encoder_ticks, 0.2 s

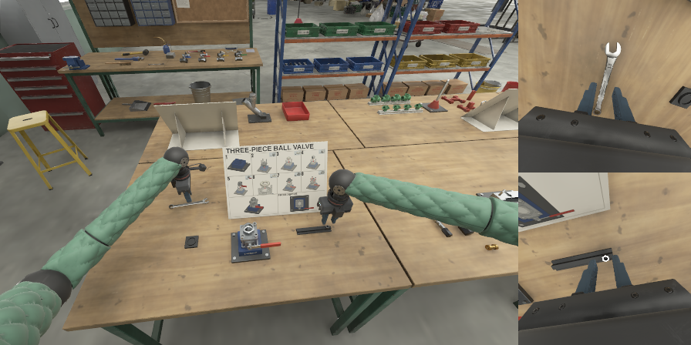R joints 57 56 -81 113 65 -80 -128, 647 -272 53, 0 1 -100, 11 -99 -1, 28. L joints 31 36 -34 96 46 -103 135, 773 302 52, 0 0 -100, -97 -23 0, 30. Torso joints 850. Base. Head 0 42. Camera 147 -1 765, 74 0 -68, 0 -100 0
2691,2684,1125,3337,2789,1143,588,28,2405,2453,1661,3141,2573,880,3582,30,850,0,0,2048,2047,2526

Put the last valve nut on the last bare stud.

2682,2680,1120,3326,2780,1154,585,28,2405,2453,1661,3141,2573,880,3582,30,849,0,0,2048,2047,2525
